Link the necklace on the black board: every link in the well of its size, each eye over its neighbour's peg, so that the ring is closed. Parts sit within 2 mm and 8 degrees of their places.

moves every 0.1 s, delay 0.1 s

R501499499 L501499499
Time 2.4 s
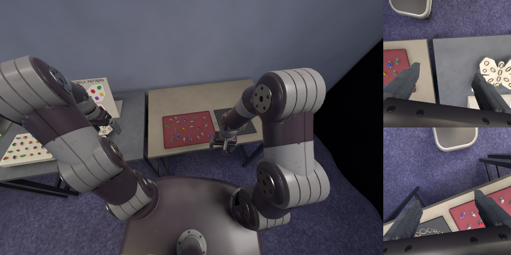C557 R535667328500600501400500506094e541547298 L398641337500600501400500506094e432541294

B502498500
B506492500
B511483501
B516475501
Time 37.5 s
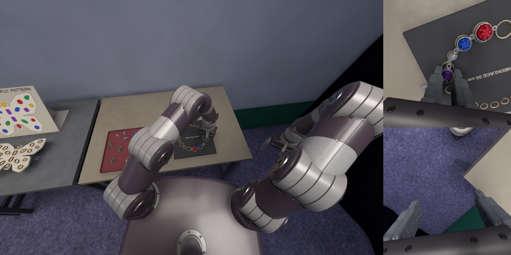C557 R602669323500600500412500548094e577553294 L519691356500600500406500535020e495578321

L499500500
L499501500
L499504499
L498508499
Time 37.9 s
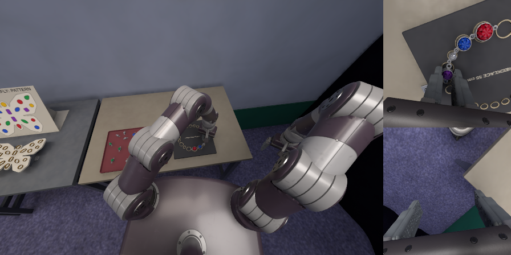C557 R602669323500600500412500548094e577553294 L519691356500600500406500535020e495578322

L498508499
L499506499
L500504499
L499503499
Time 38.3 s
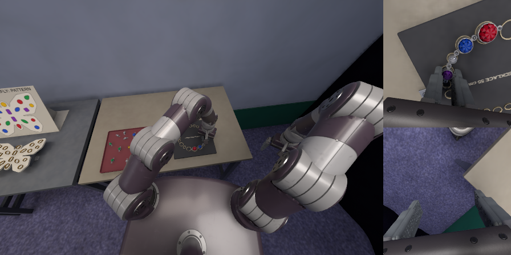C557 R602669323500600500412500548094e577553294 L519695356500600500406500535020e495581323

hold
L499500500500500500514
L499500500500500500507
L499500499500500500496
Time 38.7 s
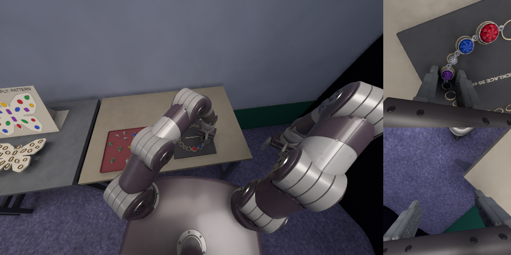C557 R602669323500600500412500548094e577553294 L519695356500600500406500535034e496581323

hold
hold
hold
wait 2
L499491500500500500503
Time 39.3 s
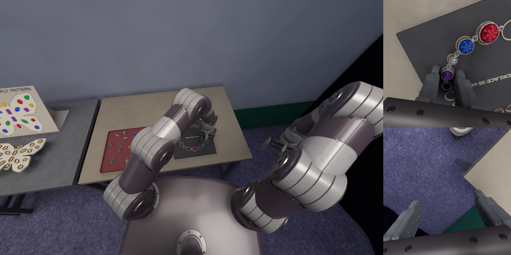C557 R602669323500600500412500548094e577553294 L519695356500600500406500535029e496581323

L498483499
L492483499500501500500
L483488498500502500491
L471492498500503500500
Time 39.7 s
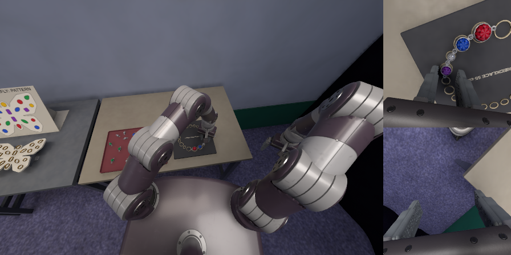C557 R602669323500600500412500548094e577553294 L518690356500600500406500535032e494577322

L460494497500505500500
L451496497500506500500
L445497497500506500500
L442498496499507500500
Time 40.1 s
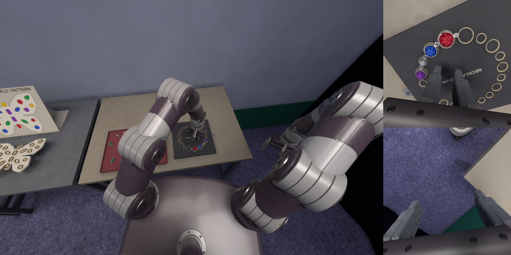C557 R602669323500600500412500548094e577553294 L502688355501600501409500542023e485571323

L443499496499507501500
L442499496500507501500
L443499496500507501500
L442500496500507501500
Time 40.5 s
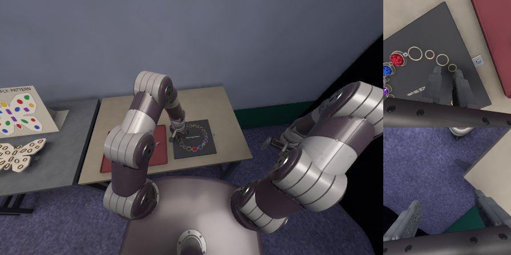C557 R602669323500600500412500548094e577553294 L477688353501600500414501551023e469567325

L443502496500507501500
L448504497500506501500
L455506497500505501500
L467509498500504501500
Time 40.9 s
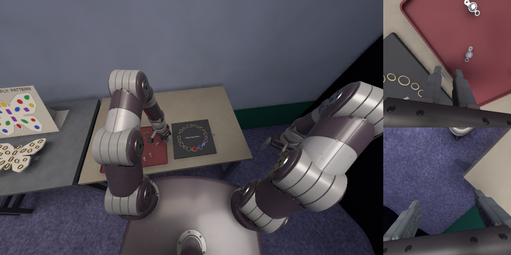C557 R602669323500600500412500548094e578553294 L453689352501600500420501559023e453567327

L479510499500503501500
L489507499
hold
hold
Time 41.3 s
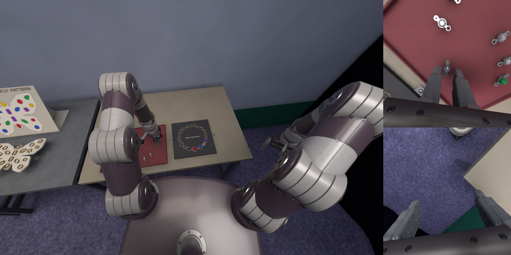C557 R602669323500600500412500548094e578553294 L443692351500600500422500563023e446570328

hold
L500504498
L500509497
L500510498
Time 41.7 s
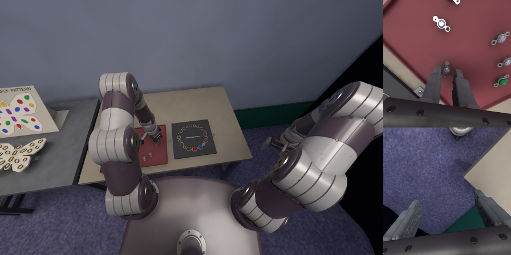C557 R602669323500600500412500548094e578553294 L443693351500600500422500563023e446570329

L500509499
L500506499
hold
L499500499
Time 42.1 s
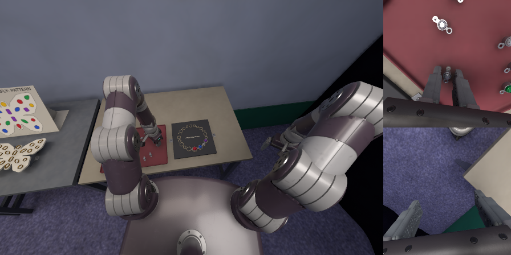C557 R602669323500600500412500548094e578553294 L443697351500600500422500563023e446574330

L499500499501500500488
hold
L500499499500500500497
hold
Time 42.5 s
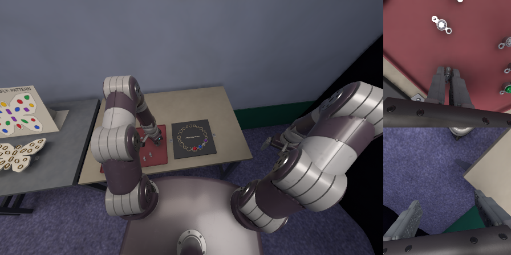C557 R602669323500600500412500548094e578553294 L443698351500600500422500563013e446574330

L500499500500500500497
hold
hold
L499491499
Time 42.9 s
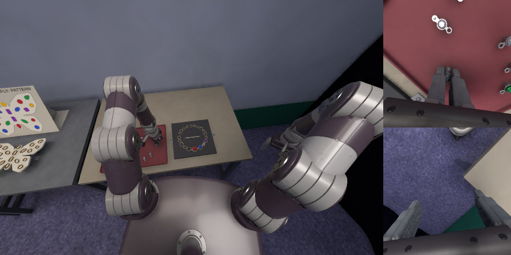C557 R602669323500600500412500548094e578553294 L443698351500600500422500563013e446574330

L500483499
L507481500500506500500
L516483501500515500496
L528487504500526499500
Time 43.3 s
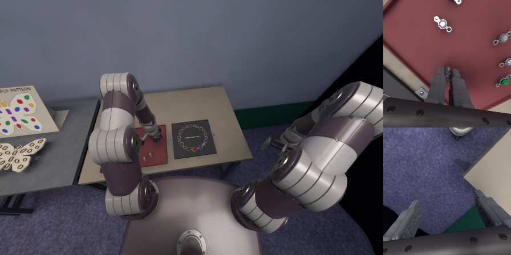C557 R602669323500600500412500548094e578553294 L444692351500600500425500566013e447569328

L539491505499536499500
L549495507500546499500
L555497507500552499500
L558498508500554499500
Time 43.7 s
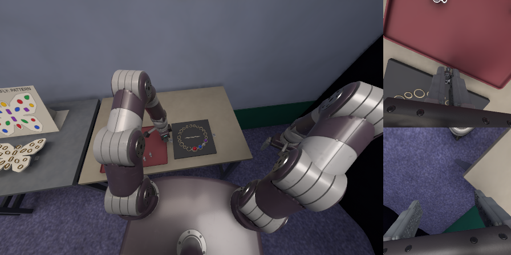C557 R602669323500600500412500548094e578553294 L460688353499600500468500595013e459567327

L558499508500554499500
L557500507500554498500
L557500508500554498500
L558501508500554499500
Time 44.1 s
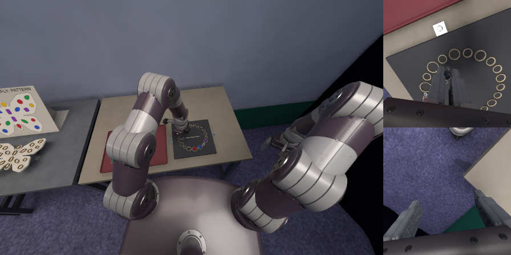C557 R602669323500600500412500548094e577553294 L486688357499600500547501588013e475570326

L557501508500553499500
L552502507500548498500
L544504505500541498500
L532506504500531499500
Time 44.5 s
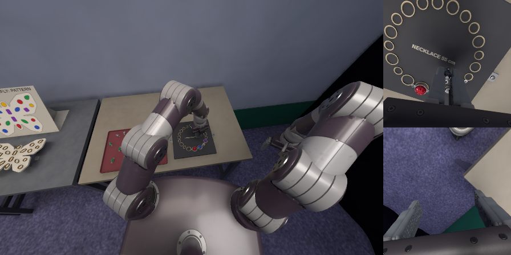C557 R602669323500600500412500548094e577553294 L510688361499600500596501529013e489576324

L520507503500520499500
L509504501500510499500
L502501500
hold
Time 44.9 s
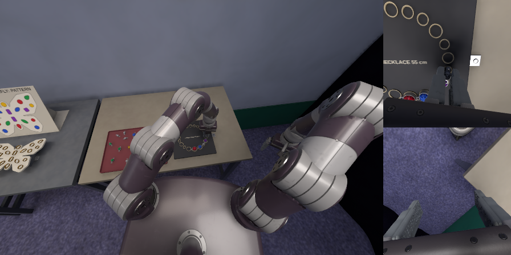C557 R602669323500600500412500548094e577553294 L520691362499600500600501496013e494582324

hold
hold
L500504498500498500500
L500508498500497500500
L499508498
